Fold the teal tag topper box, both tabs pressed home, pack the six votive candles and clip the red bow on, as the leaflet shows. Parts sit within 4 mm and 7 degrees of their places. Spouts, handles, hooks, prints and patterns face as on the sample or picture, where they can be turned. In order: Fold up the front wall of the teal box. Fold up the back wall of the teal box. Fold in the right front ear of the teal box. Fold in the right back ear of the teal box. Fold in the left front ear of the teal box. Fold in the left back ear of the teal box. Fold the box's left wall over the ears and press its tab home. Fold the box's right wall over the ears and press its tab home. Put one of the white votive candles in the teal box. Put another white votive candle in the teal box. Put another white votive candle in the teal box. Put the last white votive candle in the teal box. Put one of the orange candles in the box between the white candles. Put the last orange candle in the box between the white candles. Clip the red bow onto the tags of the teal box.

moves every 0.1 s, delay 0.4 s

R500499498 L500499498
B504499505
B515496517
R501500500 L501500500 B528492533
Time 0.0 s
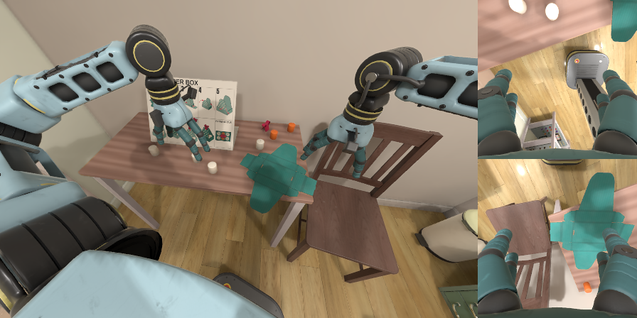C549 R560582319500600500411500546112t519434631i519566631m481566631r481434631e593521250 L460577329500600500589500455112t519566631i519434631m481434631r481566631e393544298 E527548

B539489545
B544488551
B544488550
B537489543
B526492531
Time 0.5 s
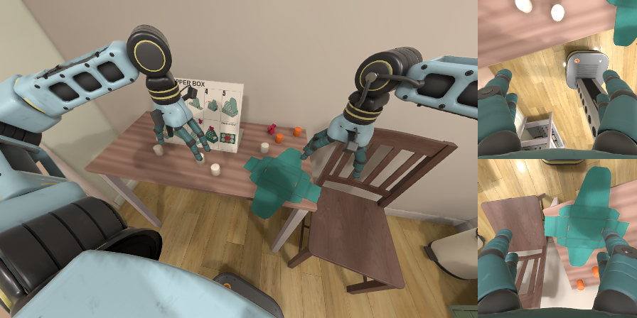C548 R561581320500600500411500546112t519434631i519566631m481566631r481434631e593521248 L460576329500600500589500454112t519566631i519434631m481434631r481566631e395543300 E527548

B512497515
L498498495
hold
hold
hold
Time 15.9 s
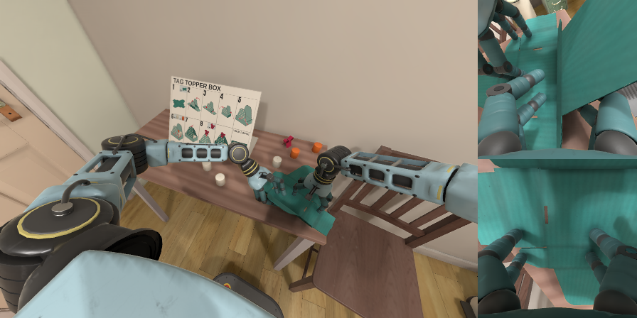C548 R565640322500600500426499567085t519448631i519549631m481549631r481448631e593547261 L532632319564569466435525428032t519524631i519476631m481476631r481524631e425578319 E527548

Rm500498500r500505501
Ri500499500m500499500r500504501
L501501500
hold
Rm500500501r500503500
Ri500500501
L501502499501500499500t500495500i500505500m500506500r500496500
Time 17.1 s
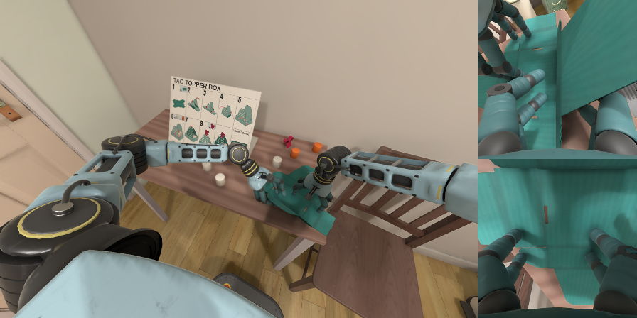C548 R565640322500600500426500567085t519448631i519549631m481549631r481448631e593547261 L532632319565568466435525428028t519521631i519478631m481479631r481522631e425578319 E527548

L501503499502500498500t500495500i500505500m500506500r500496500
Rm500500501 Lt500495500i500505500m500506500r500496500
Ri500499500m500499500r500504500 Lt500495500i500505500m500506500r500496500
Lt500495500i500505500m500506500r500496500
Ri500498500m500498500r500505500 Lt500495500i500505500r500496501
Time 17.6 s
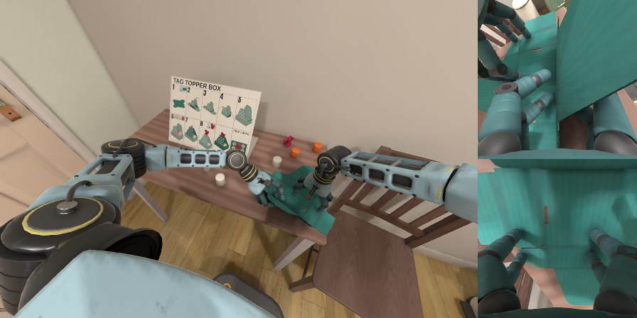C548 R565640322500600500426500567085t519448631i519549631m481549631r481448631e593547261 L533635318569565469436534431013t519514631i519485631m481487631r481517631e424580317 E527548

Rm500499501 Lt500500499i500505500m500501499r500496500
R500498498i500499501r500504501 Lt500501500i500505500r500495500
R500480497i500500501m500500501 Li500500499r500495500
R501458497500500500500t500506501i500491501m500491501r500512501 Lr500495500
R504437498t500514500i500478499m500478499r500523500 Lt500494497i500508496m500508497r500494497
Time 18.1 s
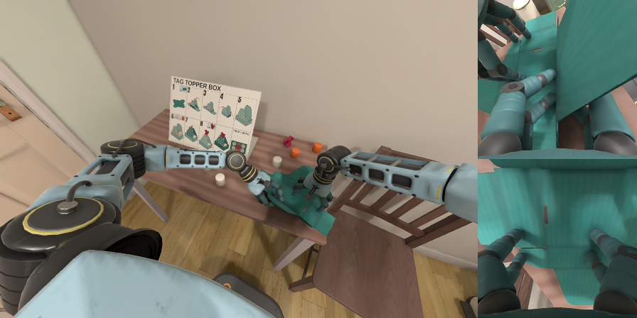C548 R565640322500600500426500567085t519447631i519549631m481548631r481448630e593547261 L533635318569565469437535431000t519508632i519492631m481492632r481511631e423580317 E527548

R508428499t500517500i500475498m500475498r500526499 Lt500487493i500520490m500520490r500483490
R513425500t500505499i500497499m500497499r500504499 Lt500481489i500529482m500530481r500474482
R514439505t500510500i500496500m500496500r500505500 L500495499501500499500t500481489i500530481m500530480r500472481
R513465510t500505499i500492499m500492499r500508499 L500487498503500497500i500529481e495492501
R510489515t500512498i500479495m500479495r500521495 L499478498505500495500m500529481
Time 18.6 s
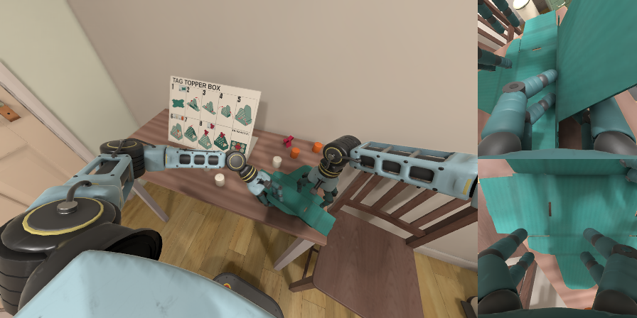C549 R566627321500600500426500567063t519457632i519536632m481536632r481463632e594541258 L533635317569565469437534431000t519508631i519494630m481492631r481507631e423580316 E527548

R508504518t500503500i500499500m500499500r500501500 L498473497506500494500
R508509519502501503500t500503500 L498470497507500494500
R509510518507504508500t500500501 L498469497507500494500
R511508518512506512500 L495473495506497495500
R513508517515507515500 L490478491503492497500
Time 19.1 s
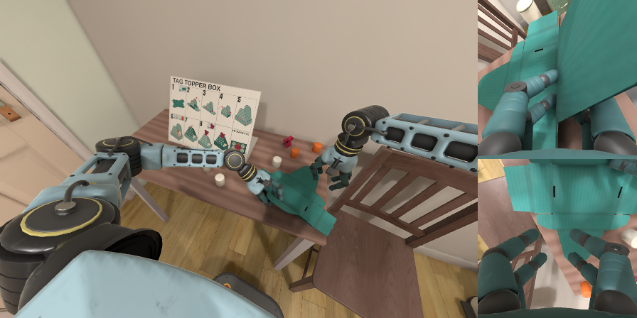C549 R570610325500600500426500567032t519471630i519519629m481519629r481481629e596533254 L532631317571564471438539432000t519507630i519495630m481494631r481506630e421578316 E527548

R513509516516508517500 L485483488500487500500
R512510516516508517500 L482486486498483501500
R511512515516508517500 L485489488498485501500
R509514515516508517500 L490492491498490500500
R507517512516508517500
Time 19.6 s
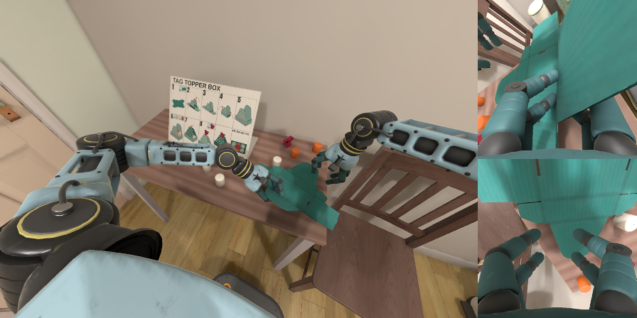C549 R574614333487599511431483571040t519472631i519527631m481527631r481473631e598539255 L530621316576561480444548432000t519507630i519495630m481494631r481506630e415573315 E527548

R505520509516508518500
R503522504516508518500
R501524499516509518500
R501520496513507515500
R501513496509505509500
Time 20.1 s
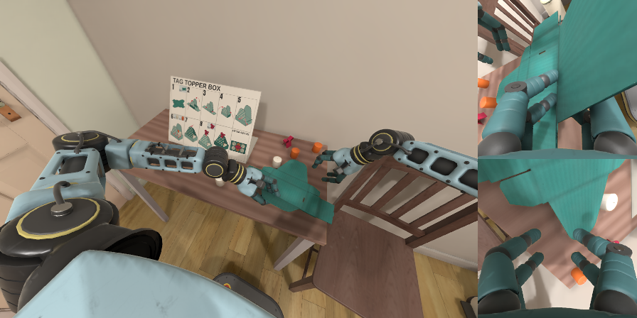C549 R577619340467588533447454571040t519472631i519528631m481528631r481472631e606548249 L526617313578562491455546423000t519507630i519495630m481494631r481506630e408569311 E527548

L500500499
hold
hold
hold
hold
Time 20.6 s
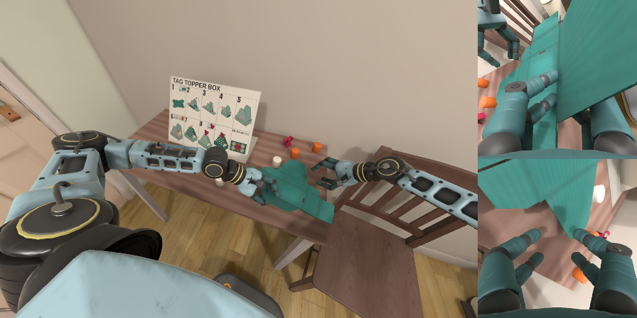C549 R577627340455573551464433565040t519472631i519528631m481528631r481472631e611560241 L526617313578562490455545423000t519507630i519495630m481494631r481506630e407569311 E527548

hold
R499499498 L500499498
L499499498
R499499498
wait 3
R492506499501496503500 Lt500482491i500529480m500529480r500473482
R484512499502492506500
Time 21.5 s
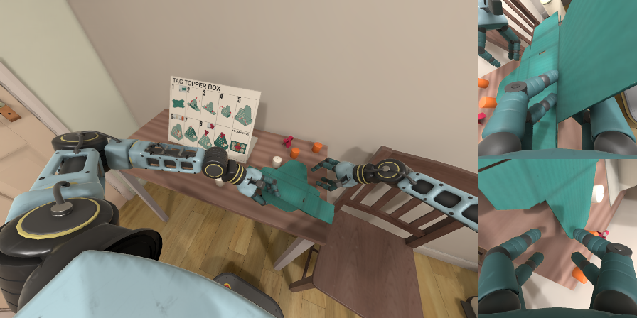C549 R577627340455573552465432564040t519472631i519528631m481528631r481472631e612561240 L526617312578562490455545423000t519507630i519495630m481494631r481506630e408569311 E527548

R476514503502488508500
R473510508503487509500
R471505512503487509500
R471502513504487508500t500505500i500495500m500495500r500505500 L500501499
R478501510507485503500 L501508499496500502500
R486502505512484498500t500505500r500505500 L502516500492500505500
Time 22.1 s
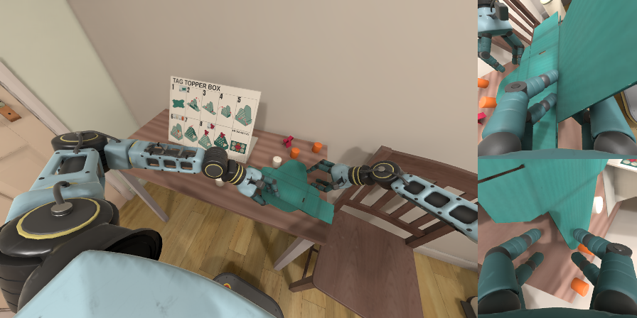C549 R572630341446569549464429560040t519472631i519528631m481528631r481472631e610565241 L525617312578562490455545423000t519507630i519496630m481494631r481506630e407569311 E527548

R493504501516484494500t500505500i500495500m500495500r500505500 L502522502489499507500
R497505499518483492500t500505498i500493498m500493498r500507498 L503525502488499507500
R498505498518483491500t500511497i500484495m500484495r500516495 L503527503488499508500
R498504498518483491500t500514495i500480492m500480492r500521492 L503527503487499508500
R497503499518483491500t500508498i500489496m500489496r500512496 L503528503487499508500e519510508
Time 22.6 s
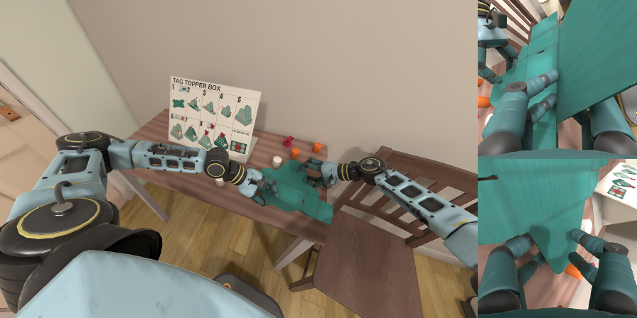C549 R563631344434562542457422546030t519477631i519523631m481523631r481477631e603573248 L526620313576563487454540421000t519507630i519496630m481494630r481506630e409570312 E527548

R497502499518484492500t500499501i500502502m500502502r500498502 L503526503488499507500t500486493i500523486m500523486r500479487
R498502499513488494500t500496502i500507504m500505503r500495502 L502519503491499505500t500495498i500508496m500508496r500492496
Rt500496502i500507504m500506503r500495502 Lt500501500i500499500m500499500r500501500
Rt500493502i500510503m500509503r500491502 Lt500503500i500497500m500497500r500503500
L500501499t500505500i500495500m500495500r500505500
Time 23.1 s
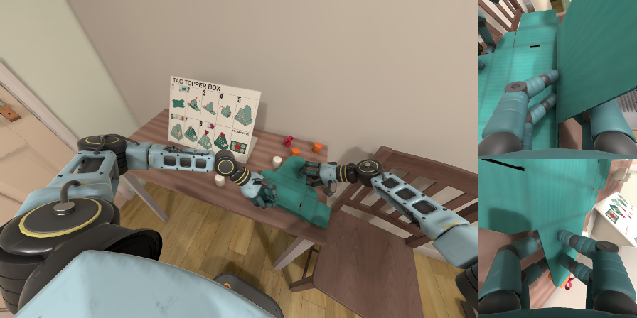C549 R562633344431559541440421514002t519489628i519507626m481509627r481491627e601577248 L527631314570568477452521415000t519507630i519496630m481494631r481506630e415574314 E527548

Lt500517500i500480500m500482500r500518500
Lt500526500i500470500m500471499r500528500
Lt500524500i500474500m500474500r500525500
Rm500501500 Lm500484500
Li500493500
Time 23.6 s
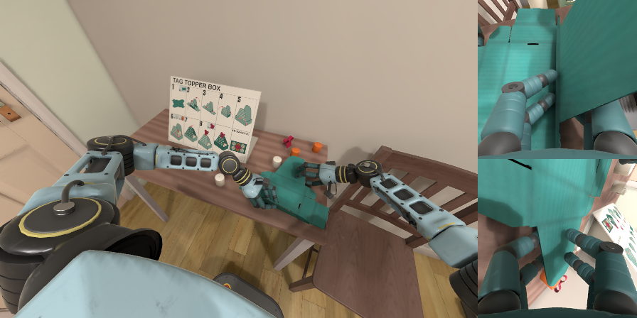C549 R562634344430559541437423502021t519481631i519519631m481518631r481482630e600578248 L527635314568568473451514414005t519512631i519491630m481490631r481511631e418576315 E527548

hold
hold
L499500499499500501500
L497500499496501503500
L495499500492501505500
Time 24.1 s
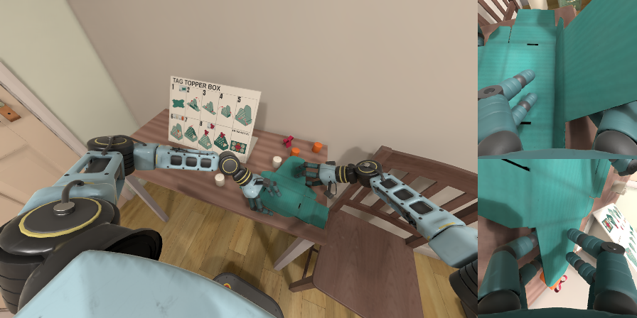C549 R562634344430559541437423502023t519480631i519520631m481520631r481480631e600578248 L527635314568568473452514414060t519539631i519463631m481462631r481538631e418576315 E527548

L493499500489502506500
L492500500488502507500
L494504499t500499500
L496509499495501503500
hold
L498508499
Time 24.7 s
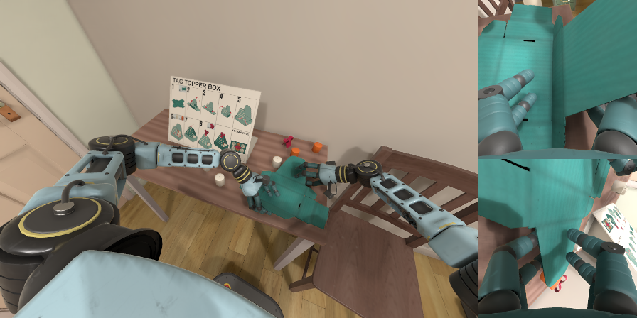C549 R562634344430559541437423502023t519480631i519520631m481520631r481480631e600578248 L526635315564569466450504414060t519539631i519463631m481462631r481538631e418576316 E527548

R499499499
Lm500502500
hold
Lm500502500
R499497500 Lm500502501
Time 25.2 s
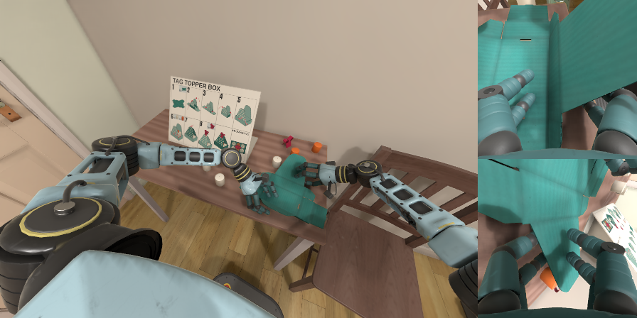C548 R562634345430558541437423502025t519479631i519520631m481520631r481480631e600578249 L525636315562569462449499414060t519538631i519463631m481461631r481538631e420577317 E527548

R500487503499500499500t500502499
R500477505498499499500
R497474500499499498500 Lm500503501
R493476492501498498500
R489482484505494495500t500504499 Lm500503501
R486487479510490492500
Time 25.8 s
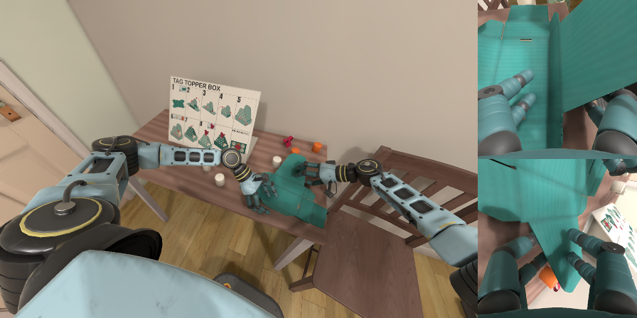C548 R562632345430559541436423502025t519479631i519520631m481520631r481480631e600578249 L525636315562569462449499414060t519538631i519463631m481461630r481538631e420577317 E527548

R484492476513486489500 Lm500503502
R483498474514485488500t500505499
R484502475514484488500m500498500
R486505478514484488500t500504500
R488508481515483488500t500504500m500497500
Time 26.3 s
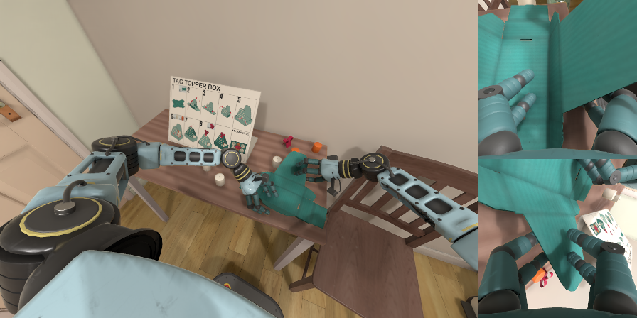C548 R558624341431561540432427493025t518478631i519520631m481521631r481480631e604573246 L525636315562569462449499414060t519538631i519463631m481462631r481538631e419577317 E527548

R490510483515483488500
R492509484514483487500
R493506485513483486500 Lm500503500
R494504485512483486500t501501499m500498499
R496503488509487489500
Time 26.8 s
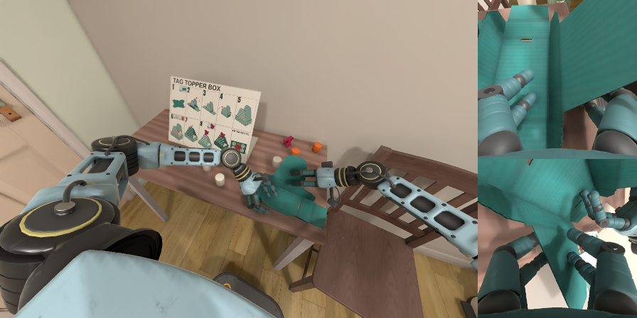C548 R553626332433564538425444463023t518481631i519520631m481521631r481480631e609572240 L525636315562569463449500414060t519538631i519463631m481462632r481538631e420577317 E527548

hold
hold
Rt501501499
hold
R500500500500500500500t501501500 L500500500500500500500
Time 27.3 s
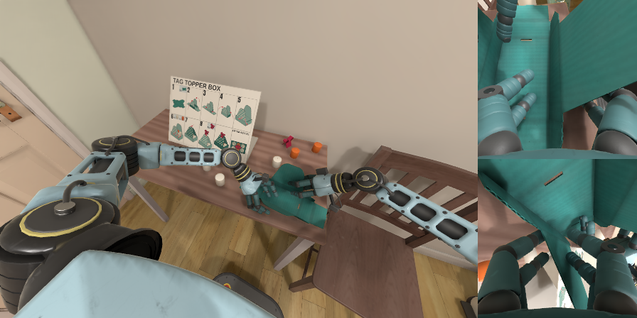C548 R551628327437569535428466440023t518481631i519520631m481520631r481480631e611571238 L525636315562569462449500414060t519538631i519463631m481462631r481538631e420577317 E527548

hold
Rt500501500 Lm500504500
Rm500499500 Lm500503500
Lm500502500
Rm500501500
Lm500498500
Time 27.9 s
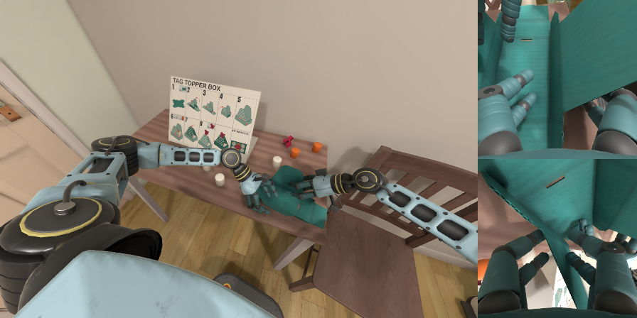C549 R551628326437570535429468438023t519481631i519520631m481519631r481480631e611571237 L525636315562569463448500414060t519538631i519463631m481463631r481538631e420577316 E527548

Rt500499500
R499499497500504500500 L500502499m500497500
R499498493499510501500 L500505499m500496500
R498498490500510500500 L500507499m500495500
R497499488502504498500t500501500
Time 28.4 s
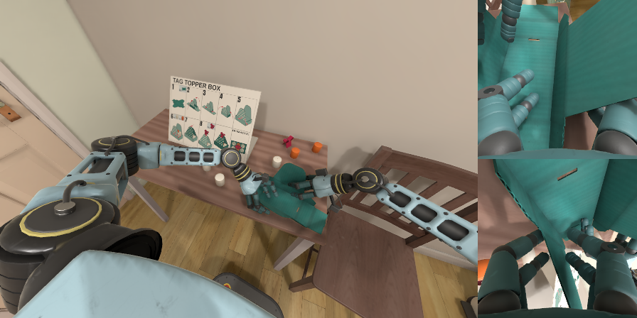C549 R551628326438570535429467438023t519480631i519520631m481519631r481480631e611571237 L525636315562569463449500414060t519538631i519463631m481466631r481538631e419577316 E527548

R495502486505495494500 Lm500494501
R494504486507489490500 Lm500494501
R493506485509485487500t500503500 Lm500493501
R492507485510483486500 Lm500492502
R492508485510481486500 Lm500491502
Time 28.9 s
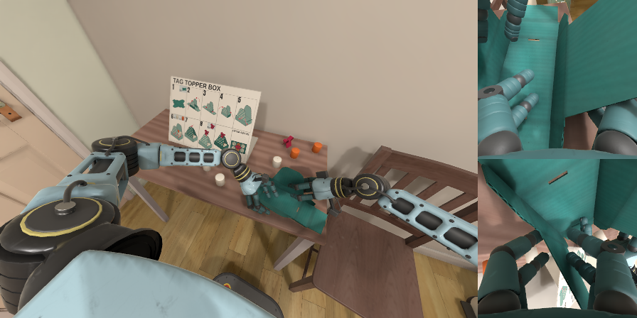C548 R551628325441570540424468444026t519478631i519520631m481520631r481480631e613569235 L525636315563569463448501414060t519538631i519463631m481465630r481538631e420577317 E527548

R493509486510481486500t500504499
R495509488508484489500 Li500499500m500490501
R496508491 Lm500489501
Rt500505498
Rt501504498i500502500m500501500r500498500 Lm500488501
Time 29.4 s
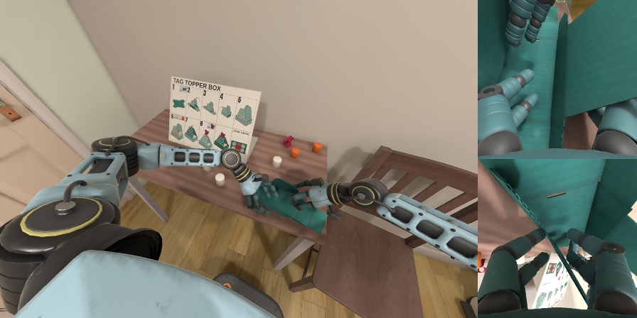C548 R548630319445574538432488427026t518478632i519520631m481520631r481480631e614568234 L525636316563569463448501414060t519538631i519463631m481465631r481538631e420577317 E527548

R502499501t501498498i500508500m500508500r500492500
R507492506t501498499 Li500499500m500487501
R516489513498502501500t501498499m500506500 L500506500m500486501
R525490520497504500500t501498500
R531491518495505500500 Lm500486501
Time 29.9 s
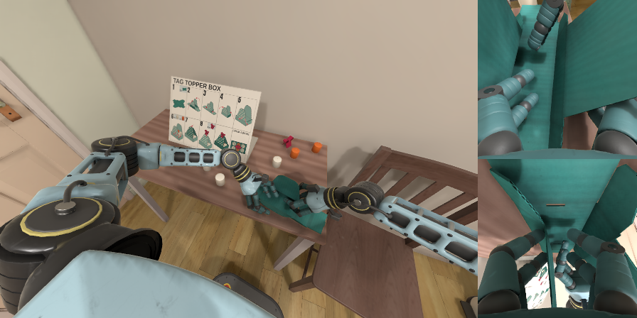C548 R547632316447577537443500418028t518476632i519520631m481521631r481480631e614568234 L525636316563569464449502414060t519538631i519462631m481465631r481538631e420577317 E527548

R535489510494506500500t500499500 Lm500485501
R537486501494507500500
R537483493494507500500i500499500m500499500 Lm500484500
R530485486492509501500t500504501i500495500m500495500r500504500
R518490479490513504500 Lm500483500
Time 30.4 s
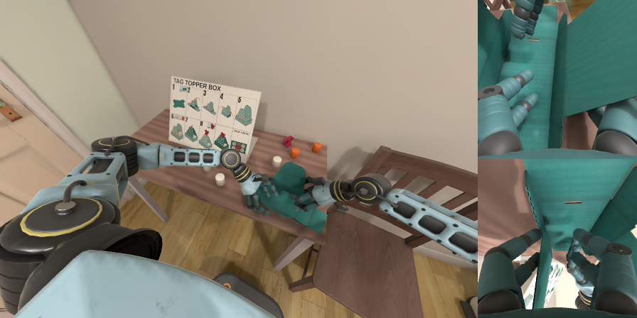C548 R553629321448578536441498420039t519473630i519528631m481528631r481472631e614567235 L525636316563569464448502414060t519538631i519462631m481464631r481538631e420577317 E527548

R506496475488517506500i500495500m500495500r500504500
R499499472488520507500t500505500i500495500m500495500r500504500 Lm500483500
R494501472487521508500t500506500i500495500m500495500r500504500
R491502473487521508500i500495500m500495500r500504500e506491482 Lm500482500
R488503474487521508500t500505500i500495500m500495500r500504500
